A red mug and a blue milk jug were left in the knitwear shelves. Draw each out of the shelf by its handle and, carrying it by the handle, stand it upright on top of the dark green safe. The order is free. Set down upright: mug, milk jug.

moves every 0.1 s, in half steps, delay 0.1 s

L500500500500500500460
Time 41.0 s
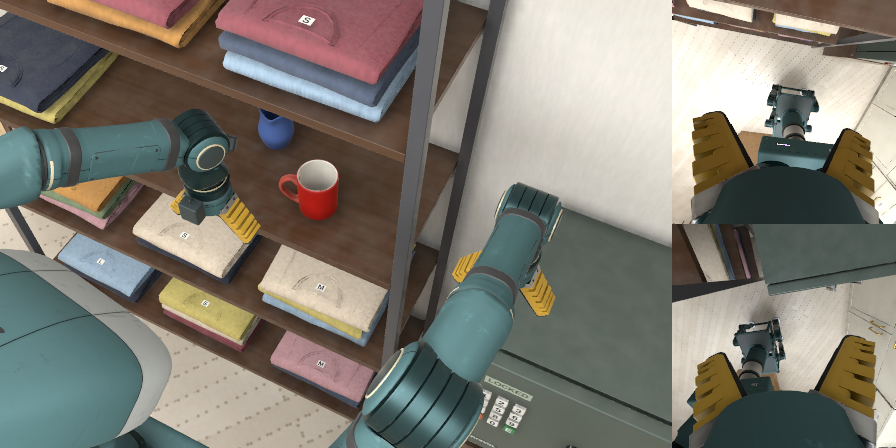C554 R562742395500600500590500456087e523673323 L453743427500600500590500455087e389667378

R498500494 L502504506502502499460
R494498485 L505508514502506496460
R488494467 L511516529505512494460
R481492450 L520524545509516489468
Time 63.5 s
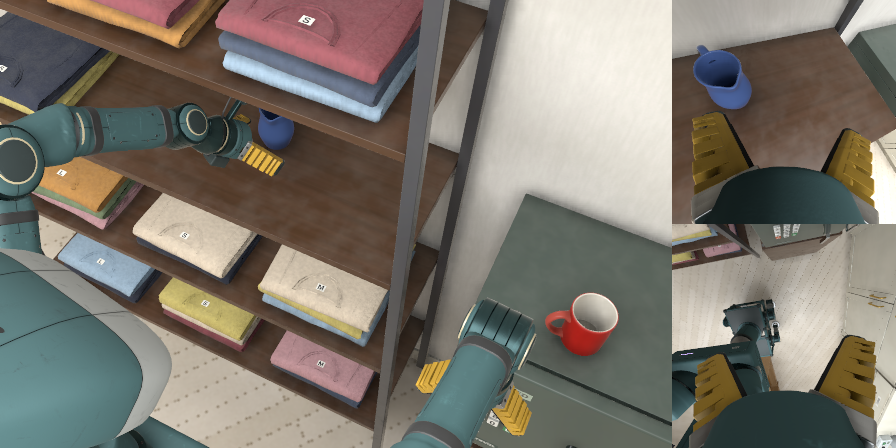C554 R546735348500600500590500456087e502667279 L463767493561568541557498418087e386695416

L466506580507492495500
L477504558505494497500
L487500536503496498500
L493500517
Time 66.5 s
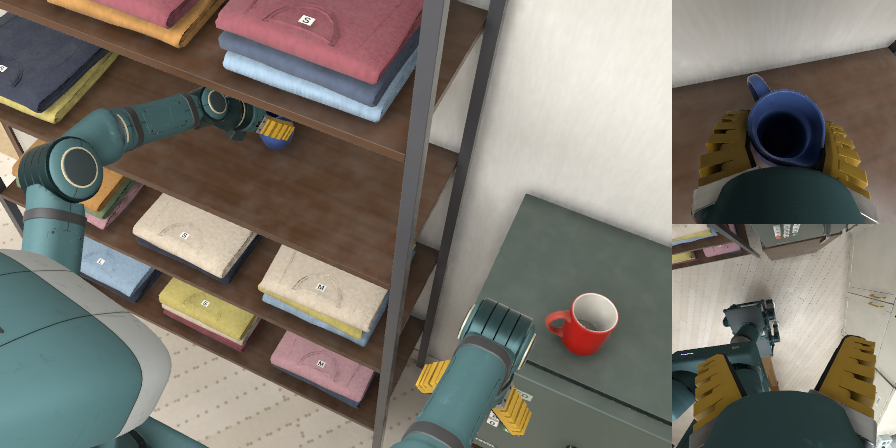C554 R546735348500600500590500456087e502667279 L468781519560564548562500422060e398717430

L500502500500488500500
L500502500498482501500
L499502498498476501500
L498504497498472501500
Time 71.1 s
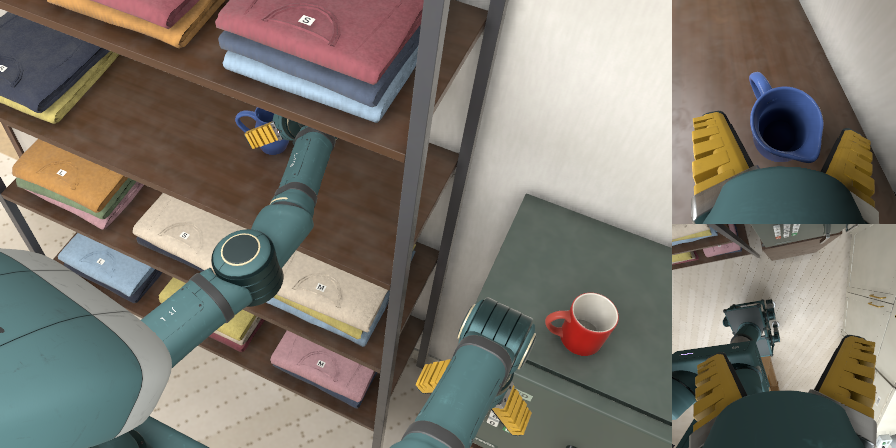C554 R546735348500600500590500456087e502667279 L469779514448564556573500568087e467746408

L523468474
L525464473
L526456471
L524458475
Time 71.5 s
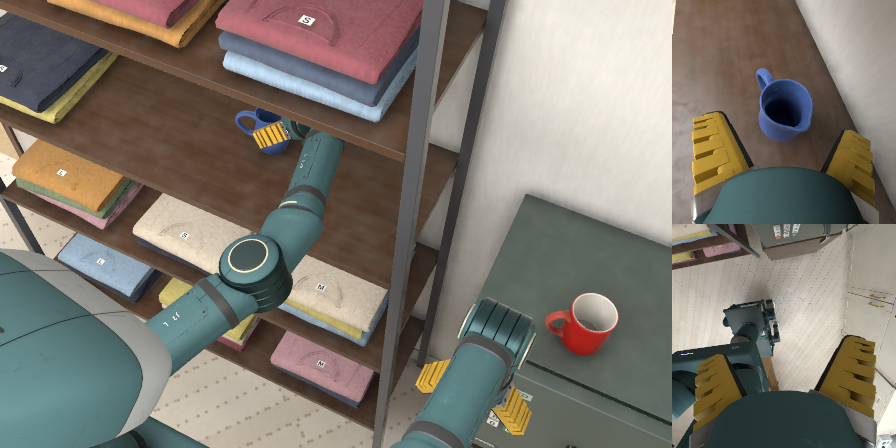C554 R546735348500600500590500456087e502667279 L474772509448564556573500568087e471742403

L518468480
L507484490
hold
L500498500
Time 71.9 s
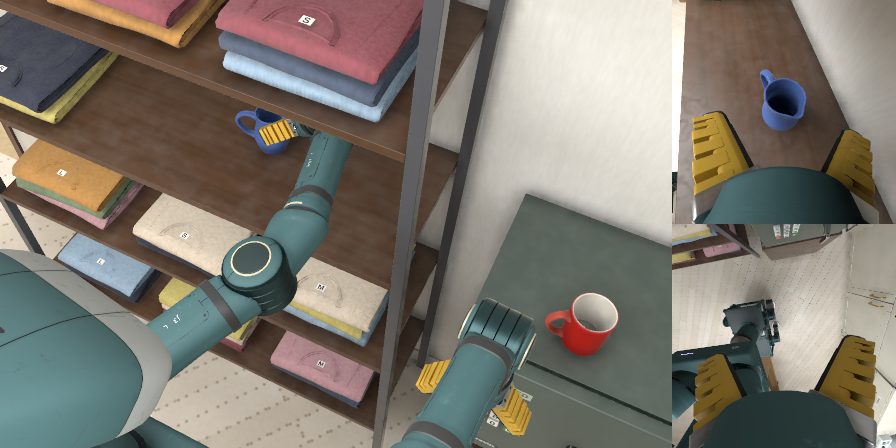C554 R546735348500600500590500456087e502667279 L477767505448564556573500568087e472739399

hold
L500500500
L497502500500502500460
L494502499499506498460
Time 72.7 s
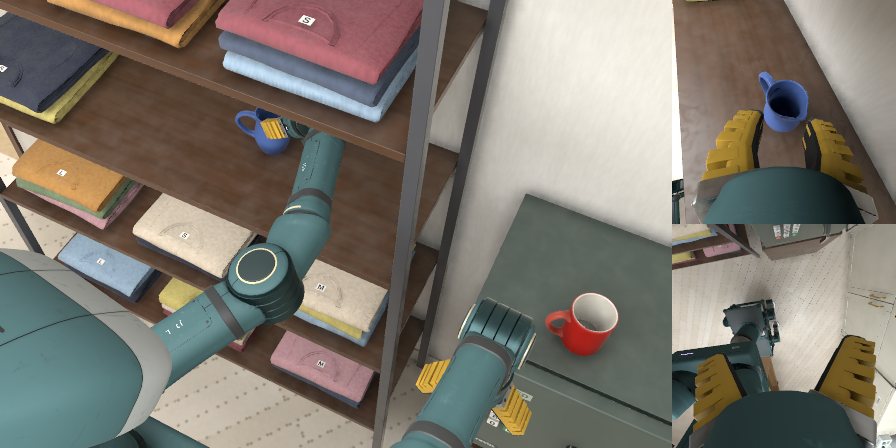C554 R546735348500600500590500456087e502667279 L474767505454566560580501560039e475737395

L467502492494536499500e506444464
L466500490494536499500
L469502490494536499500
L467502492494536499500
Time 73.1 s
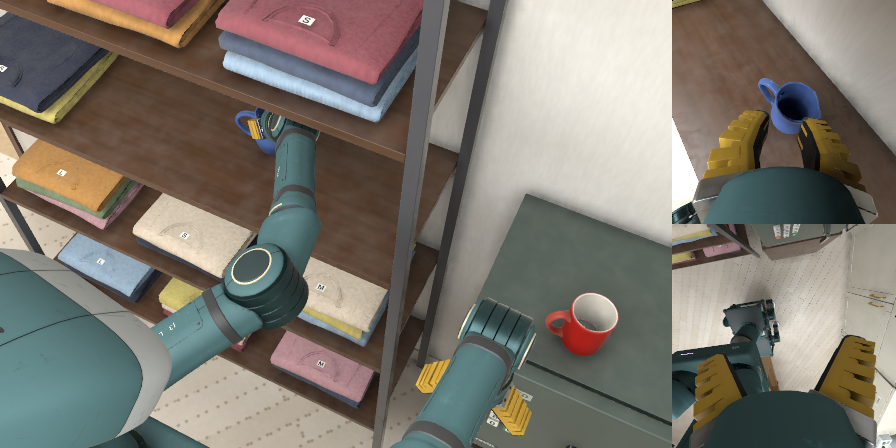C554 R546735348500600500590500456087e502667279 L467767503474569568594502534034e476721386

L467504492494538499500
L465504493493538500500
L467502494494536502500
L467500499494536502500
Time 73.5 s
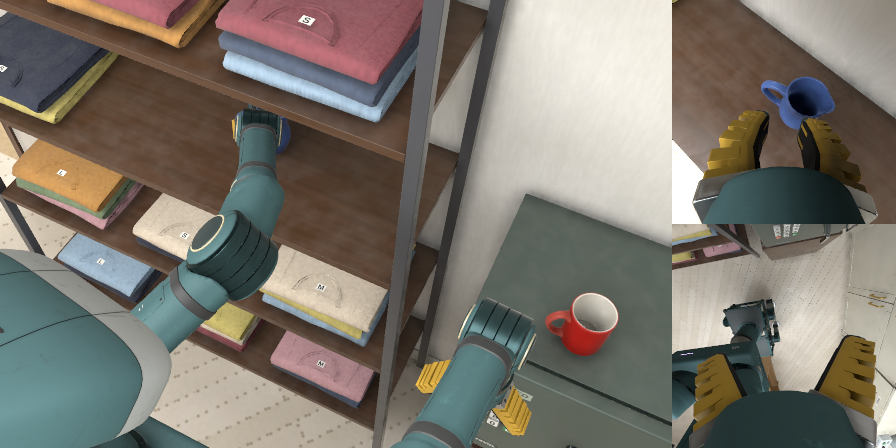C554 R546735348500600500590500456087e502667279 L460768501492571570600503508034e463702389

L471498504496538501500
L468494510497538502500
L469492512495536503500
L469492515496538505500
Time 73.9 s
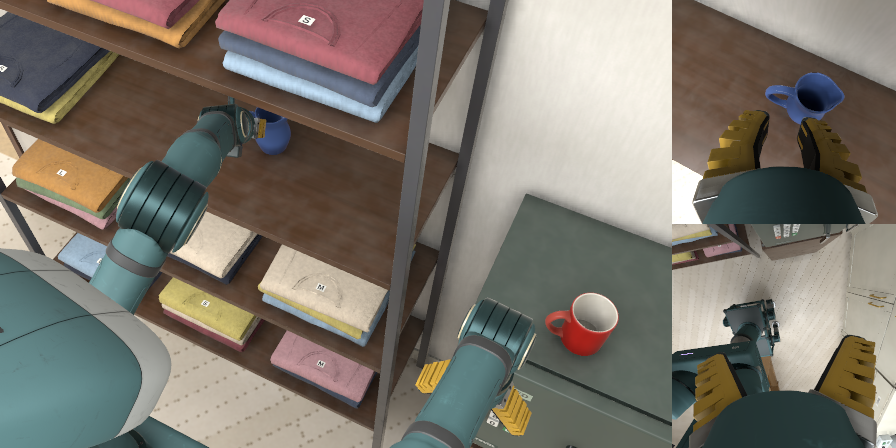C554 R546735348500600500590500456087e502667279 L454768502507573568599505485034e446691395

L470492516496538505500
L472494515497536502500
L475496513498536501500
L478496513501538502500
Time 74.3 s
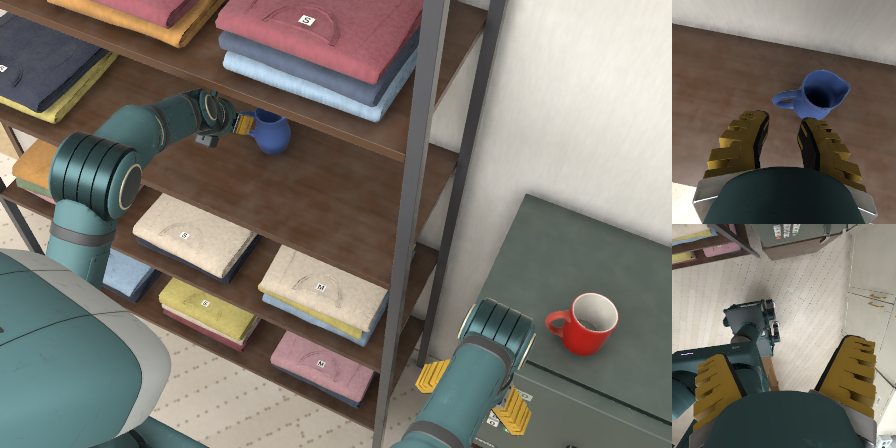C554 R546735348500600500590500456087e502667279 L448766505522575562591507459034e424686404

L480500514503538500500
L482502513503538498500
L487504512503538498500
L488502511505538497500
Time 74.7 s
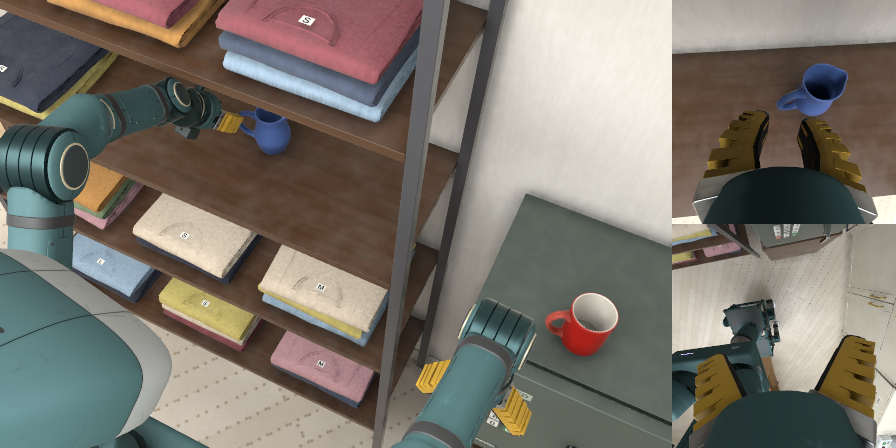C554 R546735348500600500590500456087e502667279 L444766508540574555575509434034e401689412

L488504511506538498500e444530525
L487504512506536498500
L488506511505538497500
L487504512505538497500
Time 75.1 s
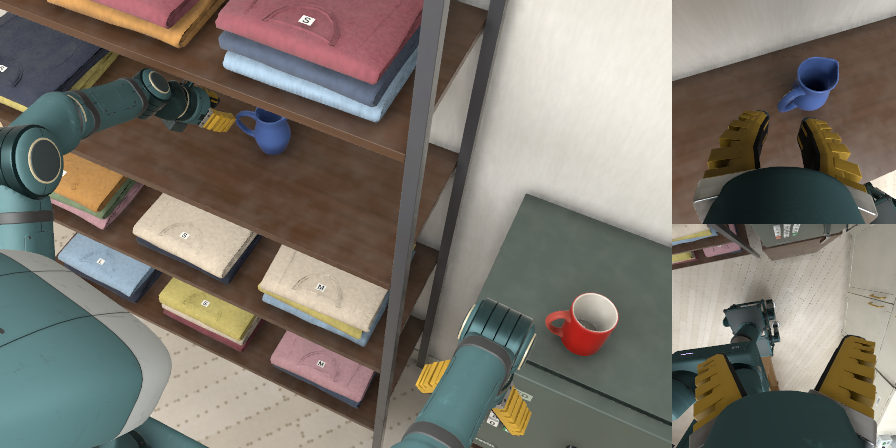C554 R546735348500600500590500456087e502668279 L442767510552571547557511419034e393693415

L487504512503536498500
L488504511504538499500
L488504511506536498500
L488502511505530497500
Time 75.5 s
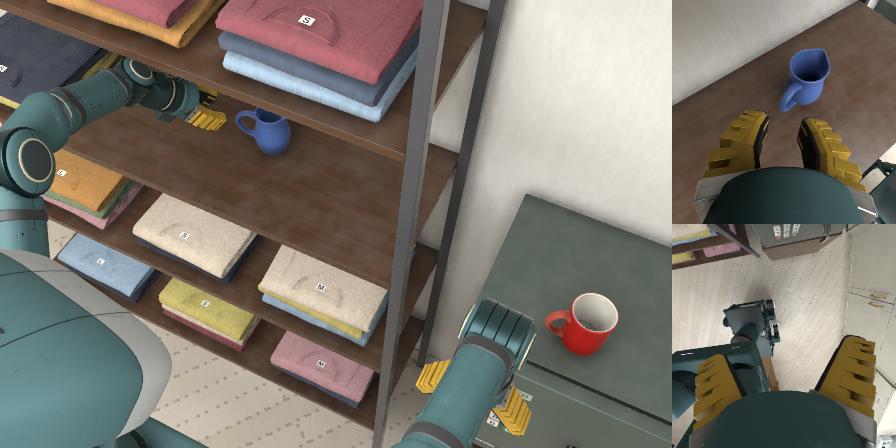C554 R546735348500600500590500456087e502667279 L439767513564569533533514407034e387701420

L490502507503524498500
L493502505502516499500
L498500501502510499500
hold
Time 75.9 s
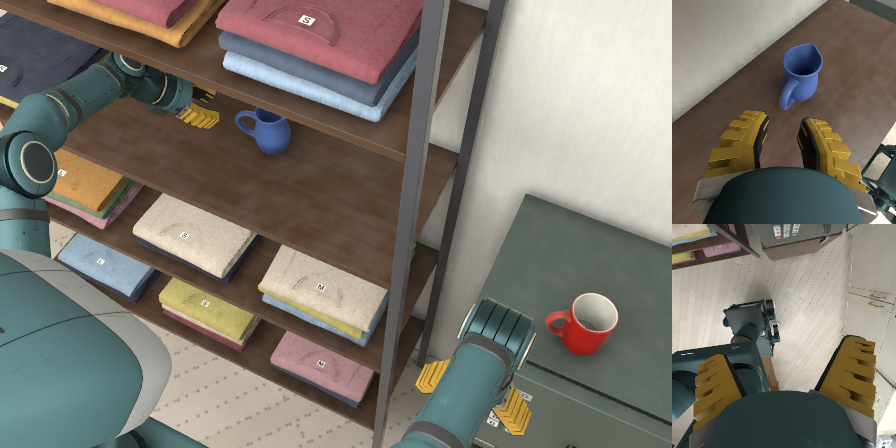C554 R546735348500600500590500456087e502667279 L437767514570568524519516403034e385707424

L500502500
hold
hold
L507506503
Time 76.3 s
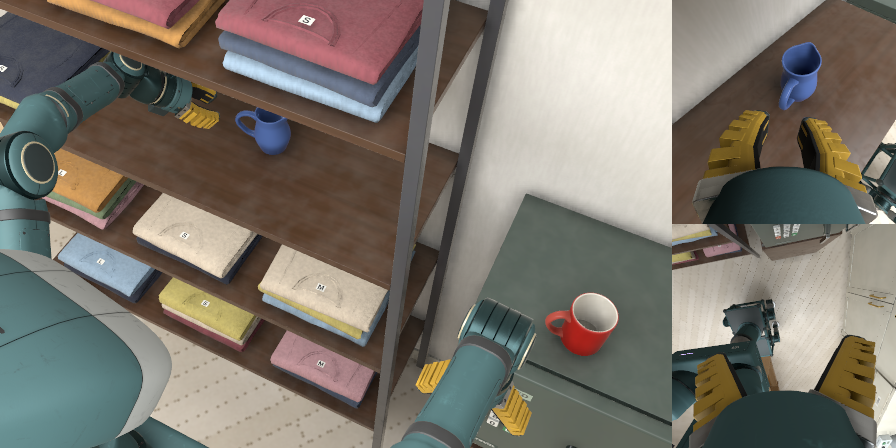C554 R546735348500600500590500456087e502667279 L437768514570567524518516403034e385708424

L516514506
L530528511
L538536515500498503500
L542540514
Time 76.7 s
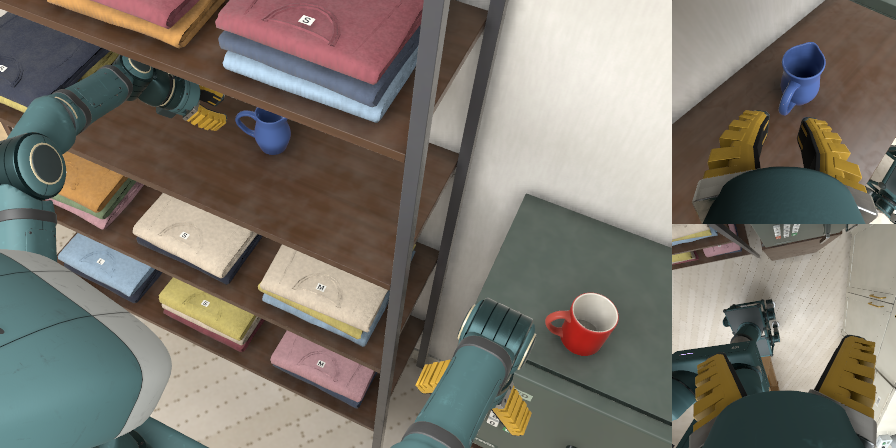C554 R546735348500600500590500456087e502667279 L441772516570567524518516403034e386710426

L538534512
L530528511
L523520508
L515516504
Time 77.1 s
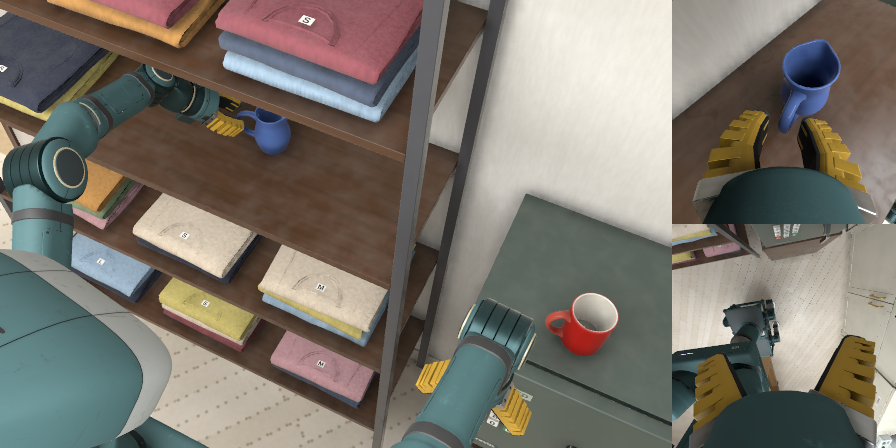C554 R546735348500600500590500456087e502667279 L449778518569568524518516403034e392717430

L510510503
hold
hold
L500500500
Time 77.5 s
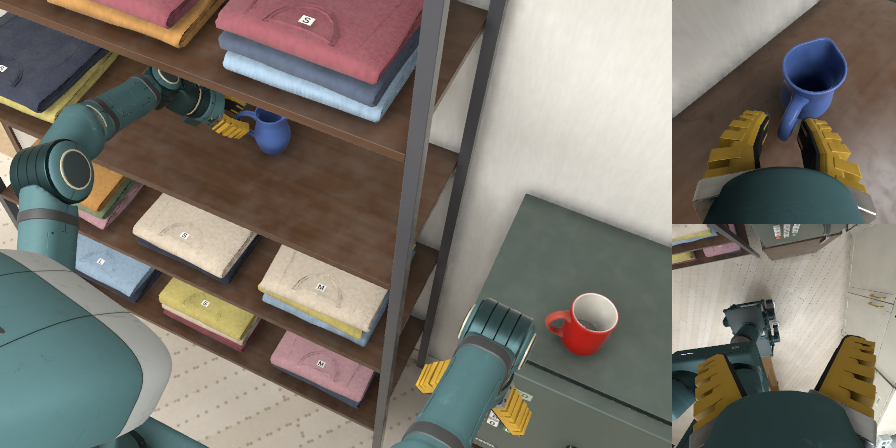C554 R546735348500600500590500456087e502667279 L450780519569568524518516403034e394719431

hold
L500500500500500500466
hold
hold
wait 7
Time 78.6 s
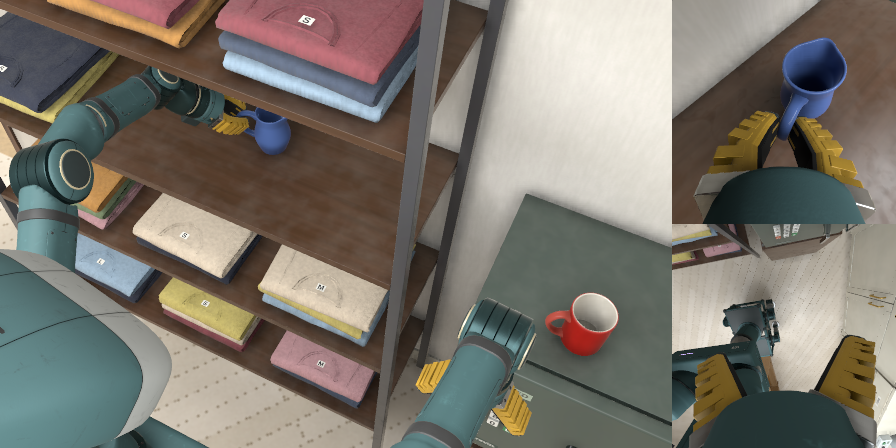C554 R546735348500600500590500456087e502667279 L450780519569568524518516403011e394719431

hold
hold
L503502500
L503496500
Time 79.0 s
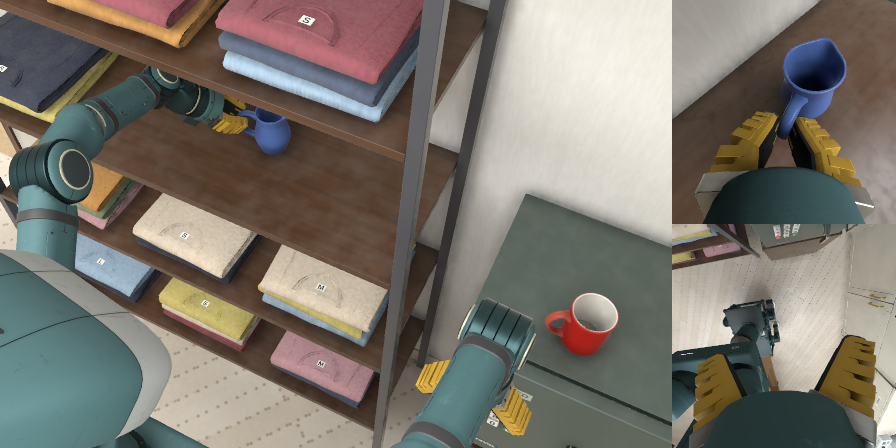C554 R546735348500600500590500456087e502667279 L450780519569568524518516403010e394719431

L503490500
L503476500
L500468500
L500468500
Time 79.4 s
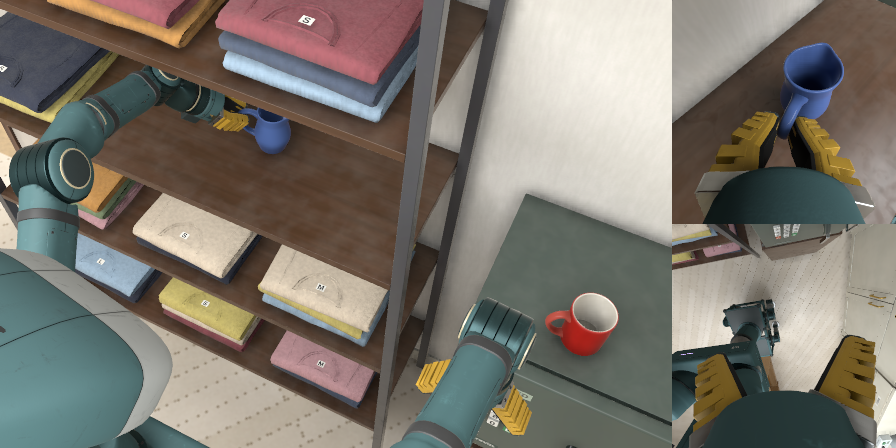C554 R546735348500600500590500456087e502668279 L451777519569568524518516403010e394718430

L500480500
L498488501
L498494501500500497500
hold
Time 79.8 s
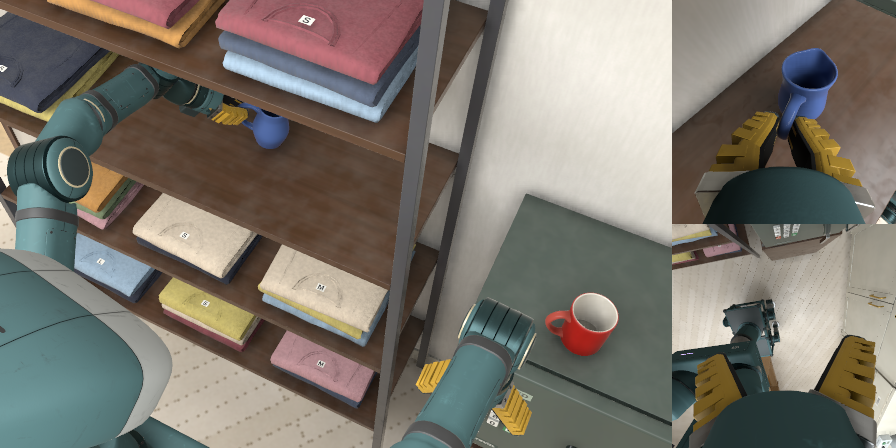C554 R546735348500600500590500456087e502667279 L450773519569568524518516403010e394716429

hold
L505498487
L510496473499500498500
L521494453
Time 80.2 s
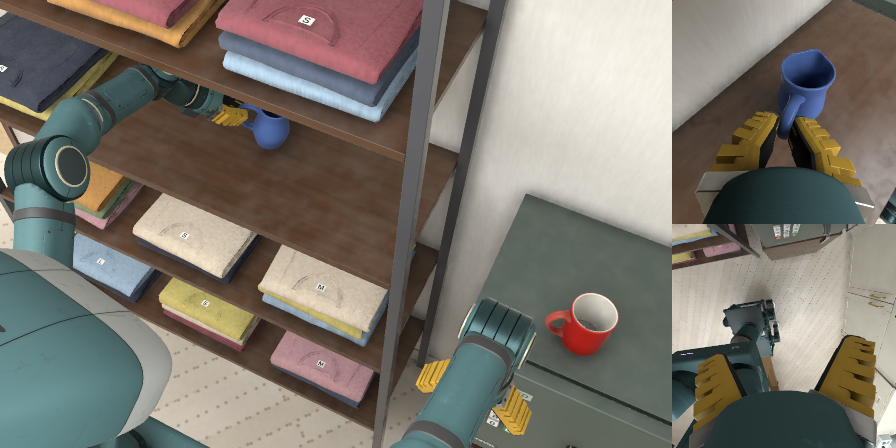C554 R546735349500600500590500456087e502667279 L451773517569568524519516403010e394715429

L528494436
L537494414499500498500
L539490406500498497500
L544490400e490440458
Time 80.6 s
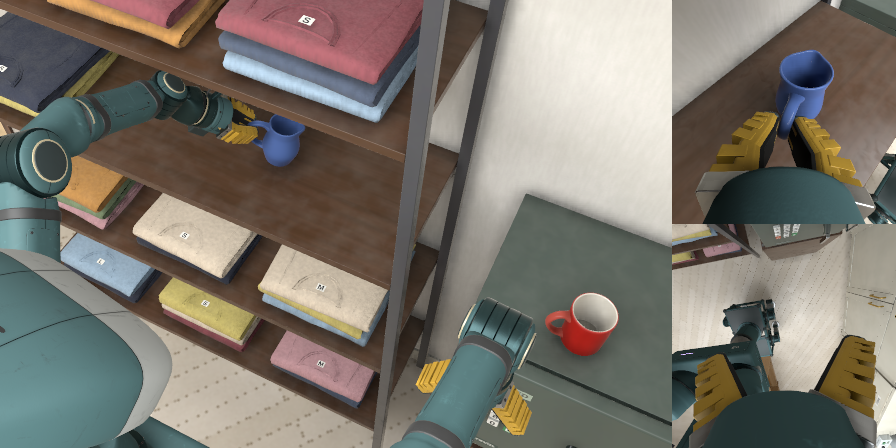C554 R546735348500600500590500456087e502667279 L458772503570567525519516403010e391705423

L544492400499500498500
L544492400498500497500
L542492401
L542492401500498497500
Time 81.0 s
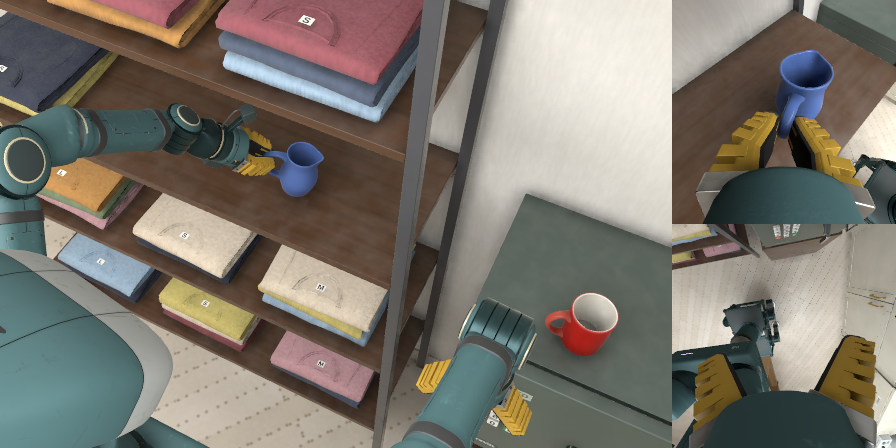C554 R546735348500600500590500456087e502667279 L467771482570566526521515403010e388694415

L545492397
L544492400499500498500
L544492400498500497500
L542490404
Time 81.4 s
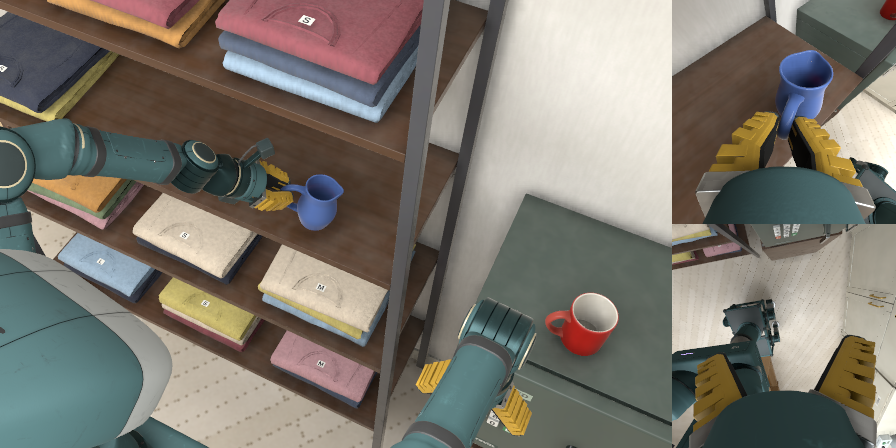C554 R546735348500600500590500456087e502667279 L477769461570566526522515404010e386688409

L542492401500498497500
L546492399
L545492397
L544490403499500496500e513500505
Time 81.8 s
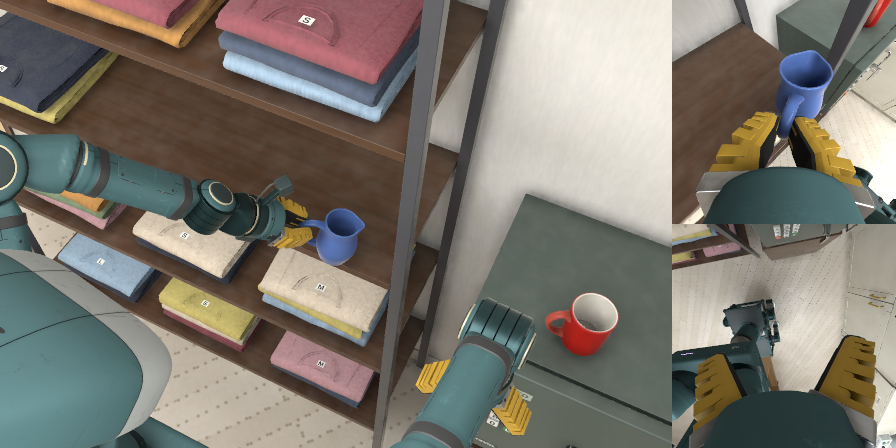C554 R546735348500600500590500456087e502668279 L486768440571565528523515404010e386686407

L545490401e521504509
L550494408499498496500e535508512
L558498417e552510514
L573498433499496496500e568518520
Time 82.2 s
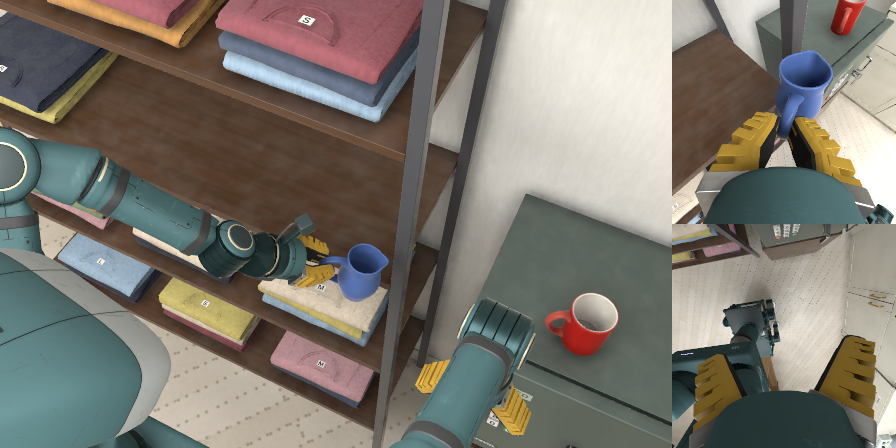C554 R546735348500600500590500456087e502667279 L496767421572564528525515404010e391686408

L585502447499494496500e583526524
L594506463499490496500e593536524
L599506474501490494500e598540521
L604508480500490493500e601542514
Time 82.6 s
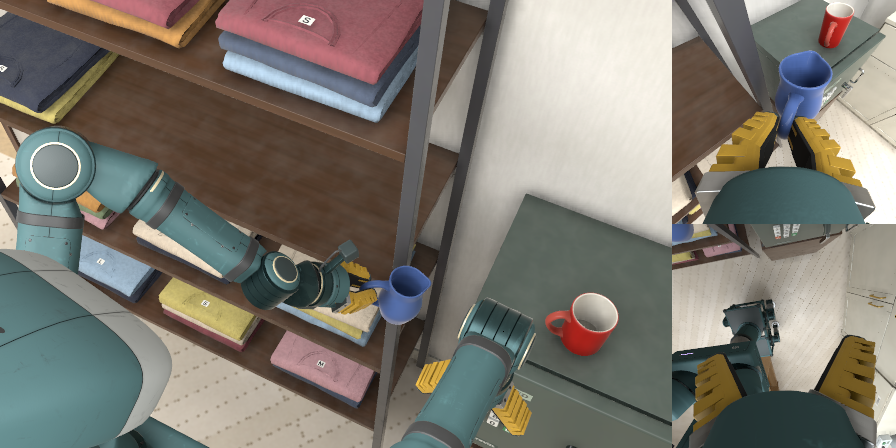C554 R546735348500600500590500456087e502667279 L514768411572562532530514406010e408691413

L604510485500492493500e598544506
L600512500500492493500e588546503
L596514515501494494500e580550502
L595518533501496494500e570552502
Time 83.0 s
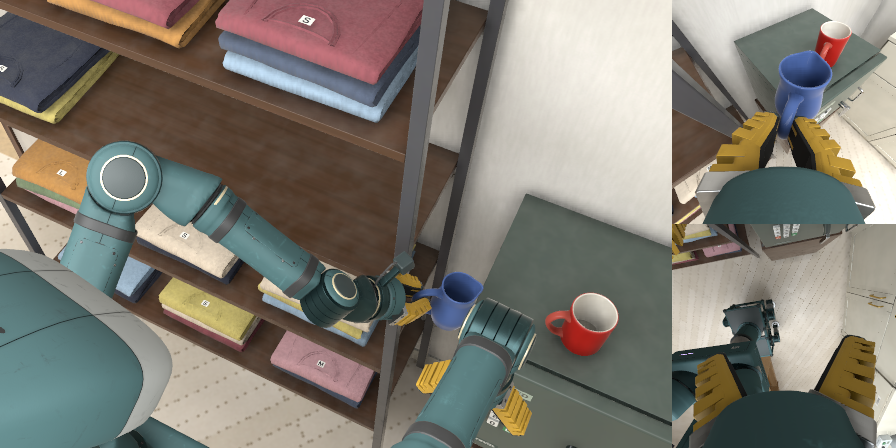C554 R546735348500600500590500456087e502667279 L539771410572559537537512408010e432702415

L591522545499496496500e566554500
L591524555500498493500e562556498
L589524557500498493500e561558496
L588526558501498494500e562560490
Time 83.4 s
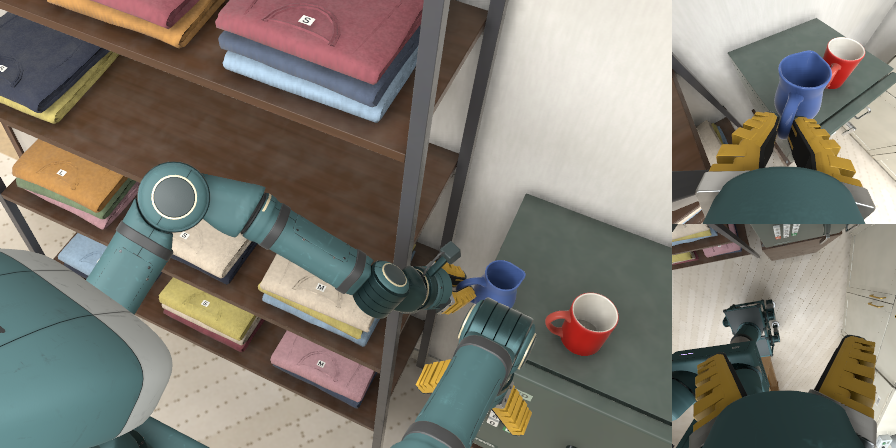C554 R546735348500600500590500456087e502667279 L556775418573558538539511408010e443711415

L583524554501498494500e558558485
L567528546e550558487
L550532536499500496500
L529532524
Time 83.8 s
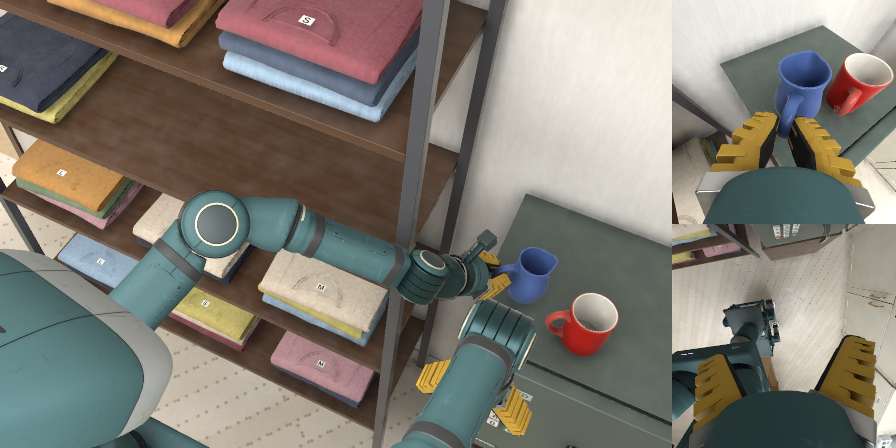C554 R546735348500600500590500456087e502667279 L571782428573556539540510409010e455723412

L515530514502500496500
L505524507
L501520504
L500510503
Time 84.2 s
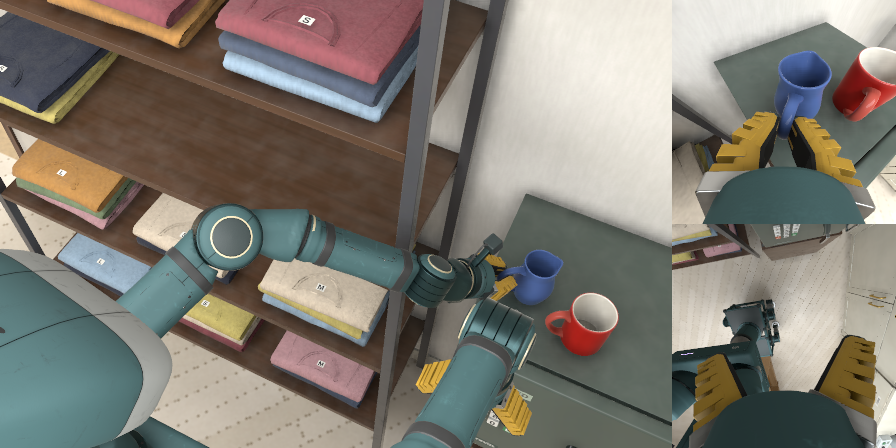C554 R546735348500600500590500456087e502667279 L574788430574555539541510409010e460730411

L500504503
L498504501
hold
hold
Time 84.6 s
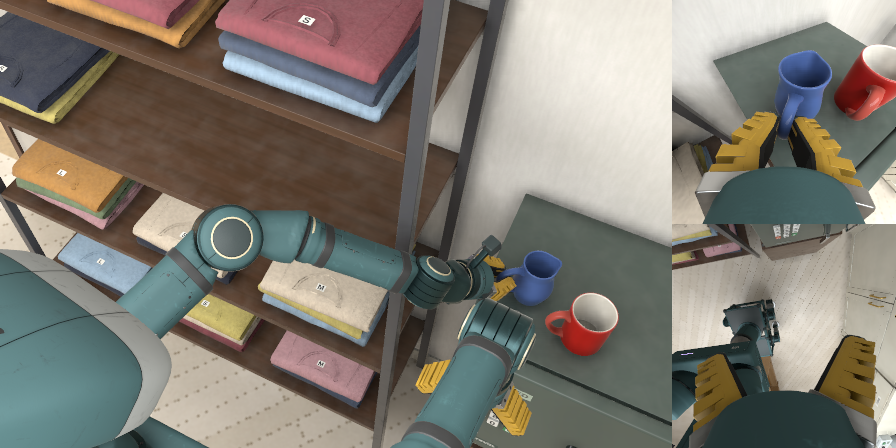C554 R546735348500600500590500456087e502667279 L574789430574554539541509409010e460731411

hold
L500502500500498503527
hold
hold
hold
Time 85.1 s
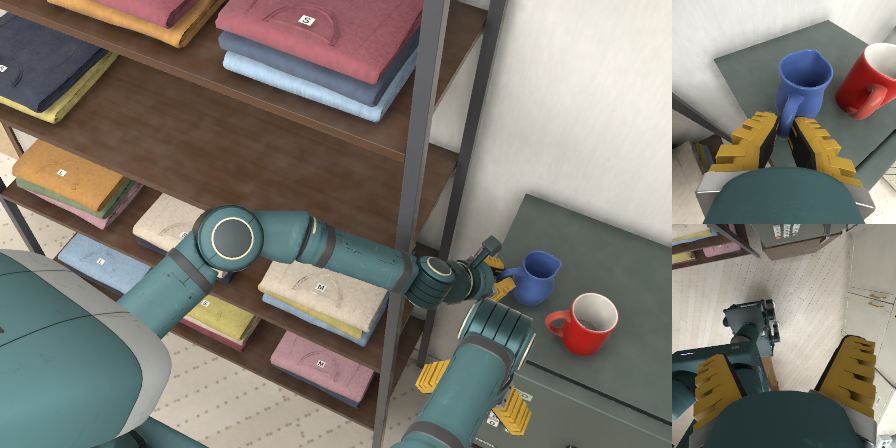C554 R546735348500600500590500456087e502667279 L574789430574555539541510409013e460731411

hold
hold
hold
L496496498
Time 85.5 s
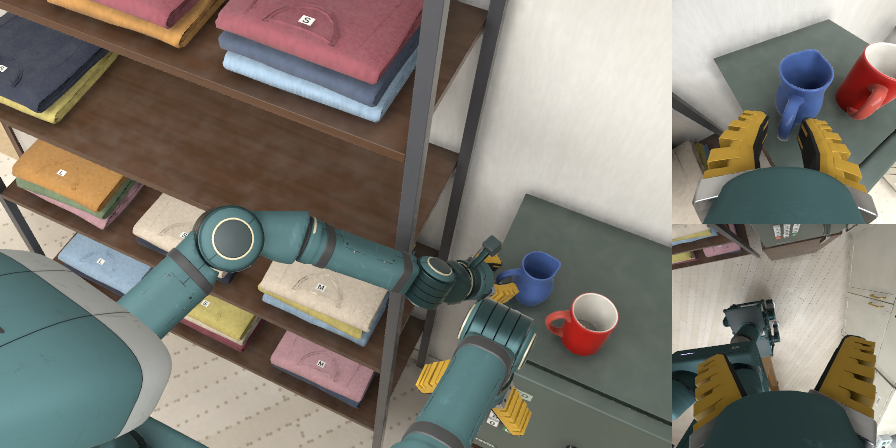C554 R546735348500600500590500456087e502667279 L574789430573555539541510409035e460731411

L489490495
L480480490
L474472487
L471458484
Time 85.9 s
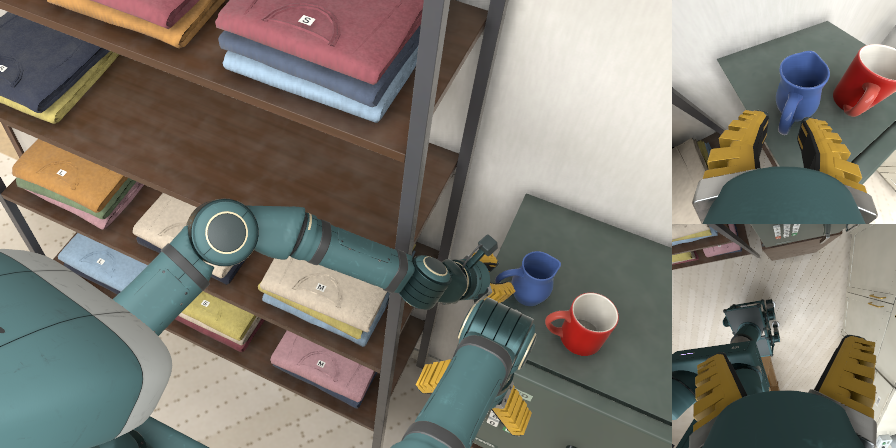C554 R546735348500600500590500456087e502667279 L571787429573555539541510409035e458728412

L475448486e470458506
L482452488
L487466495
L495480496
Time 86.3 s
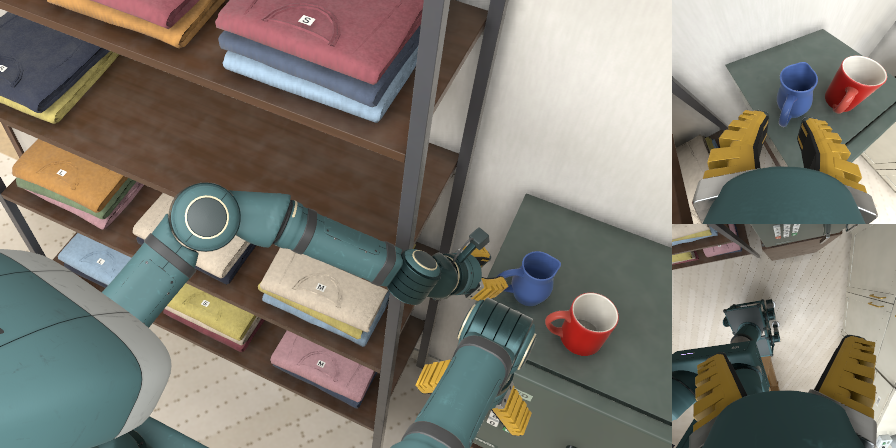C554 R546735348500600500590500456087e502667279 L566776426573555539541510409035e452719413

L499494498
hold
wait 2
L496496491500500500540
L492492481500500500540
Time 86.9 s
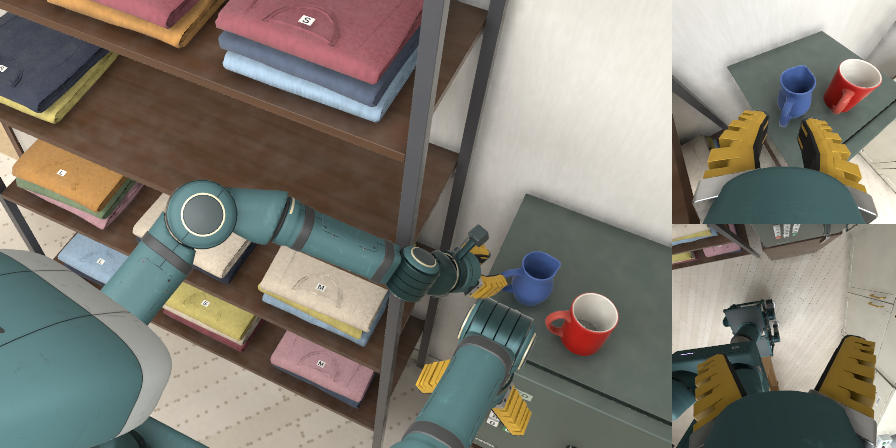C554 R546735348500600500590500456087e502667279 L566776426573555539541510409035e451718413

L483482466500500500540
L476478453500500500540
L472474446500500500535e482472498
L474476450500500500500
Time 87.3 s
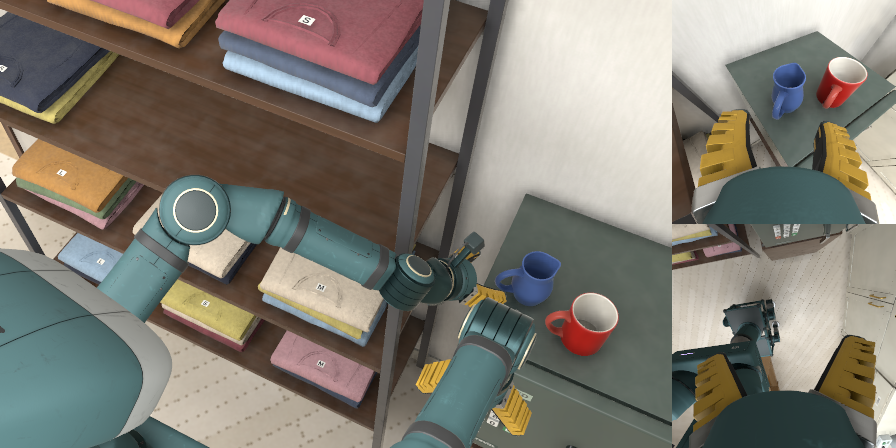C554 R546735348500600500590500456087e502667279 L563772419574555539541510409074e450714412

L481482462
L487490475
L494494487
hold
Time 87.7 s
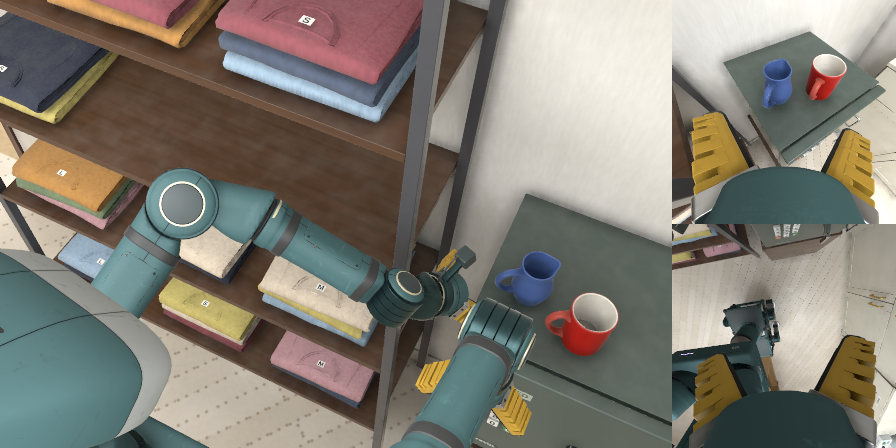C554 R546735348500600500590500456087e502667279 L559769411574555539541510409087e447709411

hold
hold
hold
hold
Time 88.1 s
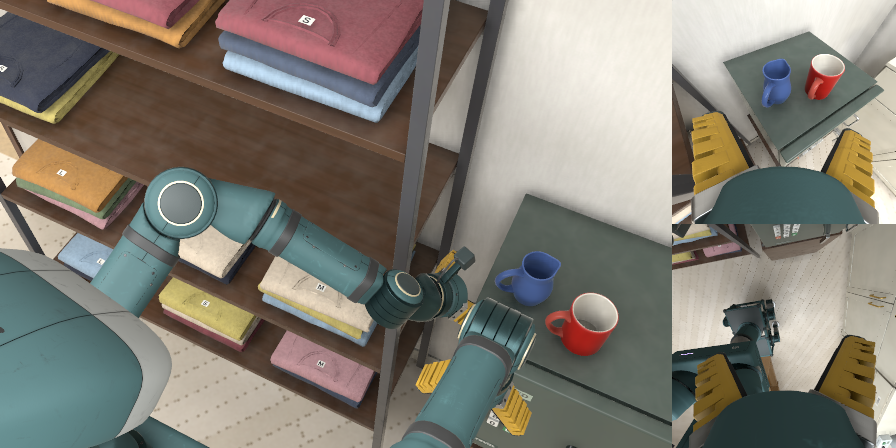C554 R546735348500600500590500456087e502667279 L558768411574555539541510409087e447709411

hold
hold
hold
hold
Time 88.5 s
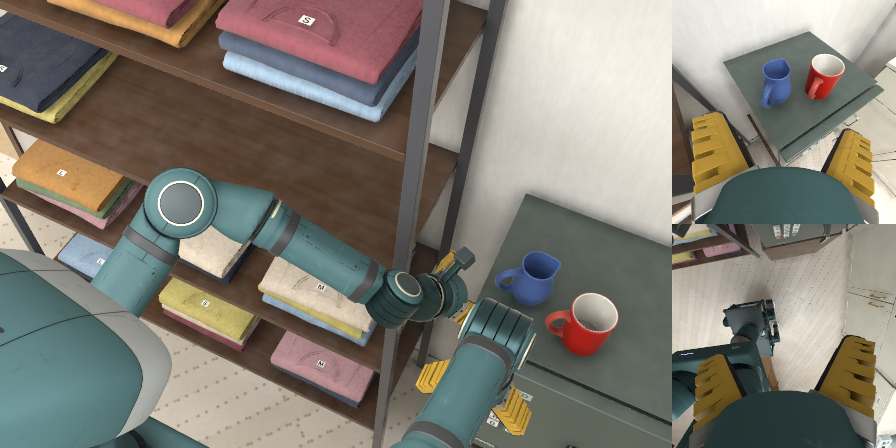C554 R546735348500600500590500456087e502667279 L558768411574555539541510409087e447709411

done
